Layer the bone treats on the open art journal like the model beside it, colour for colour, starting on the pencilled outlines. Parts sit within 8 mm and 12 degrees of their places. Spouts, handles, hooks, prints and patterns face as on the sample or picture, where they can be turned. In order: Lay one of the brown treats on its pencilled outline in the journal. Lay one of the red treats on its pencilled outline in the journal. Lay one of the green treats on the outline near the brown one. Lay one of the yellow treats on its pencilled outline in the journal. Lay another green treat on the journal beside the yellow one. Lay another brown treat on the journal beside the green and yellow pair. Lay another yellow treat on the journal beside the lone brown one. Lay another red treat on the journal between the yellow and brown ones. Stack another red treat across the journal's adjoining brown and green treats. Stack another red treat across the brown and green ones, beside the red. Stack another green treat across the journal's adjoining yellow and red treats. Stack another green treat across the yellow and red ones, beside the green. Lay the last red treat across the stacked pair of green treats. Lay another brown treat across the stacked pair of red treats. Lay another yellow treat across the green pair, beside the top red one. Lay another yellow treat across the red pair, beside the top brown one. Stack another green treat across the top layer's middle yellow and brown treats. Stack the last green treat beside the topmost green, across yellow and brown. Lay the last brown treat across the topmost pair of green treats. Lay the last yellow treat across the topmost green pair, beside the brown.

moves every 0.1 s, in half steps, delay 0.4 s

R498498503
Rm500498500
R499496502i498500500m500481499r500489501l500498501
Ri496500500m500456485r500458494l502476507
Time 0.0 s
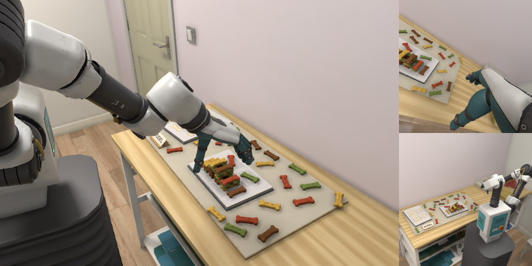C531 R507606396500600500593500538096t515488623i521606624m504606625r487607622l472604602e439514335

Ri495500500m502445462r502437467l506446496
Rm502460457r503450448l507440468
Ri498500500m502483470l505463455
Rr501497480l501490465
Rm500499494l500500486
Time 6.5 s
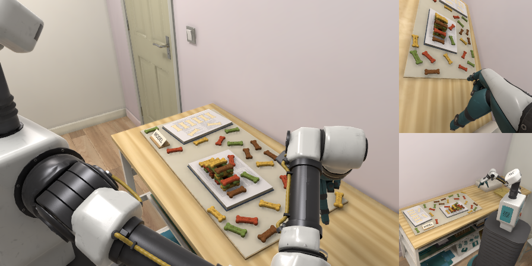C531 R563632386509599486504513599072t515488623i515606624m506543574r490540566l479539560e520606305

R460528536506460508500
R460524536506464508500
R463518535507468506500
R468514530507472506500
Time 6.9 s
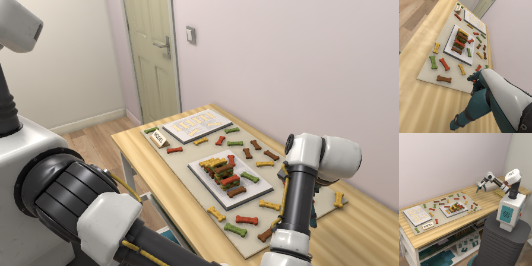C531 R556641393505599490474511596072t515488623i515606624m506543574r490540566l479539560e519620316

R470510525506474504500
R474508521506480504500
R479506516505484502500
R485502511504488503500
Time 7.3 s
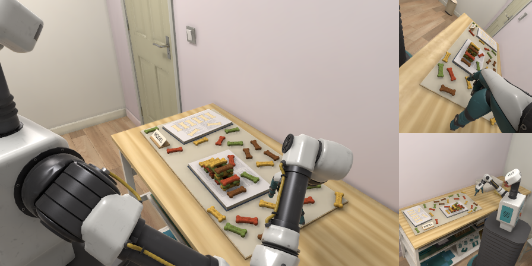C531 R549646401502600495451505587072t515488623i515606624m506543574r490540566l479539560e516628327

hold
hold
hold
hold
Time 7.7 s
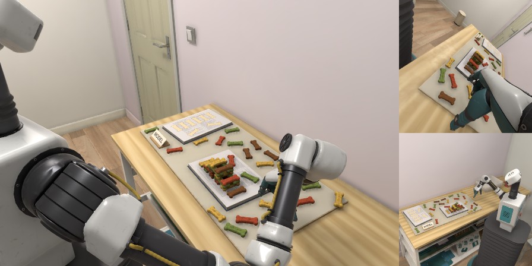C531 R544648405500600499440501580072t515488623i515606624m506543574r490540566l479539560e514632332

hold
R496494500
hold
R496494500
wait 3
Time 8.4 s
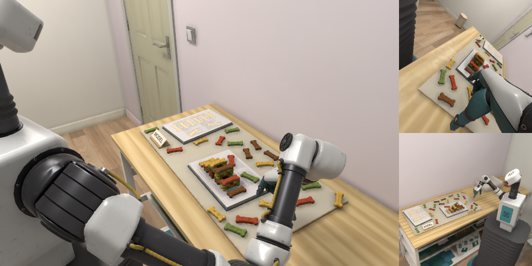C531 R544648405499600500439500579072t515488623i515606624m506543574r490540566l479539560e514632334

E490498
E465494
E431488
E401483
E382480
E383480
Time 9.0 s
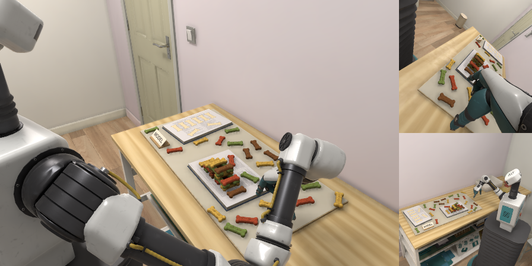C531 R544648405499600500439500579072t515488623i515606624m506543574r490540566l479539560e514632334

E401483
E435489
hold
hold
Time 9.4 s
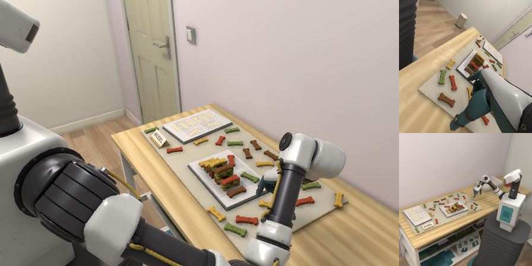C531 R544648405499600500439500579072t515488623i515606624m506543574r490540566l479539560e514632334

hold
hold
hold
hold
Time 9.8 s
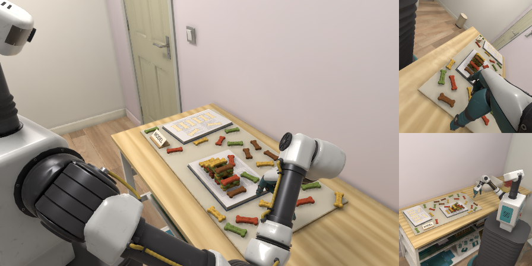C531 R544648405499600500439500579072t515488623i515606624m506543574r490540566l479539560e514632334

R496504498501500498500t500503501i500497501
R496516498t500512501i500489501
R496534498i500489501
R498550499t500511500i500487497
R499568497t500509495i500487488
R497576497t500511489i500486483
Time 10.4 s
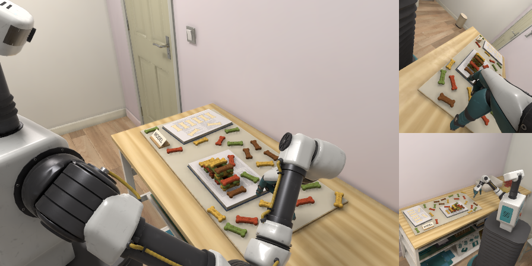C531 R544648405500600500439500579071t515488623i515605624m506543574r490540566l479539560e514632333

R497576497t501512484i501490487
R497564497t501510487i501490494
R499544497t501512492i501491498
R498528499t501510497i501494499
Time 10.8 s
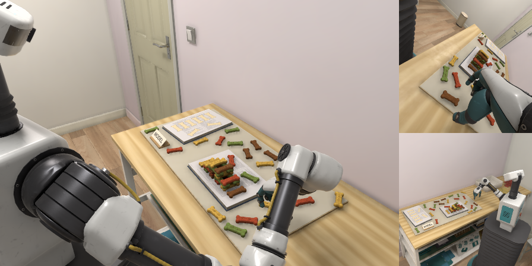C531 R544658405500600500439500579046t515504624i515586621m506543574r490540566l479539560e511636333

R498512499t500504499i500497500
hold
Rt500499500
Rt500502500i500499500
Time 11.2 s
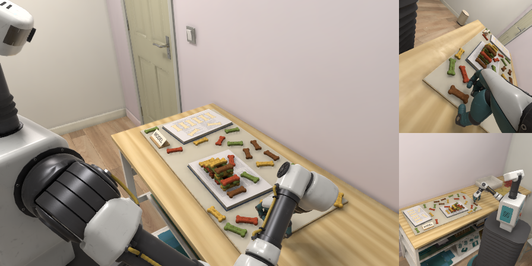C531 R544671404500600500439500579024t517518607i517571608m506543574r490540566l479539560e506640333

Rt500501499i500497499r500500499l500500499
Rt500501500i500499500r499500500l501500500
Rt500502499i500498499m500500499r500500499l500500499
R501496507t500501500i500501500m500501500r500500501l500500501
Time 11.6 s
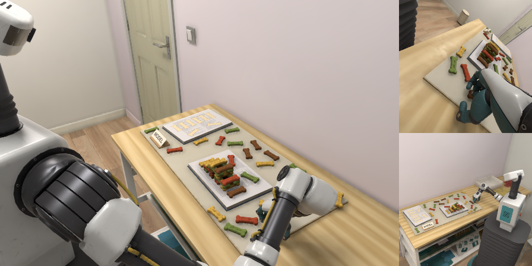C531 R544673404500600500439500579018t517523606i517569608m506543574r490540566l479539560e506641333

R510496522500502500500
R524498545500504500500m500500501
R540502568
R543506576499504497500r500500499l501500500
